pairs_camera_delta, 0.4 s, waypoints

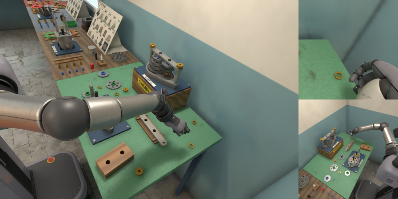R 114 124 704, 3 51 86, 88 39 -27, 23, tips 14 15 90, 13 64 92, 5 37 63, -9 34 56. Base. Camera 636, 10 -74 -67

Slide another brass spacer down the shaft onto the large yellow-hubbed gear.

position x=+68 y=+58 z=+15 rotation rx=+1.0 ry=+0.2 rz=-1.4 grip=+1 thumb thumb_x=+0 thumb_y=+0 thumb_z=+0 index index_x=+0 index_y=+0 index_z=+0 middle middle_x=+0 middle_y=+0 middle_z=-1 ring ring_x=+0 ring_y=+0 ring_z=+0 | base forward=+0 left=+0 turn_left=+0.0
